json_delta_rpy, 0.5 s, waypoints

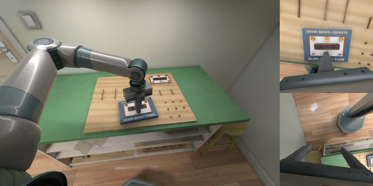R 347 -493 319, 0 0 -100, 0 100 0, 128. L 488 104 54, 0 0 -100, 58 -82 0, 0. Base. Head 12 44. Camera 133 16 547, 70 16 -70, 22 -98 0

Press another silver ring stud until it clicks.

{"right": {"position": {"x": 0.3, "y": 0.3, "z": -0.4}, "rotation": {"roll": 0.0, "pitch": 0.1, "yaw": 0.0}}, "left": {"position": {"x": 0.8, "y": 0.0, "z": -2.7}, "rotation": {"roll": 0.0, "pitch": 0.2, "yaw": 0.0}}, "base": {"forward": 0.1, "left": -0.2, "turn_left": 0.0}}
